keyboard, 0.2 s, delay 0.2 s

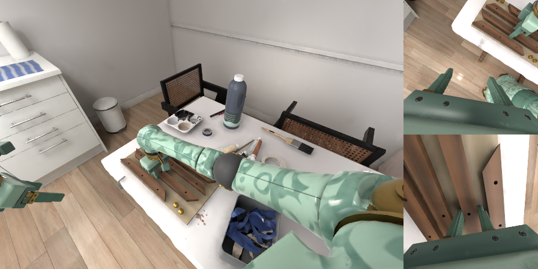R -172 591 385, -1 100 -1, -64 -2 -77, 32. L -429 426 216, 14 91 39, 94 1 -35, 80. Base. Head -29 44. Camera 1364, 0 69 72, 100 0 0

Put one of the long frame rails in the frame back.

R> d1 r35 x31
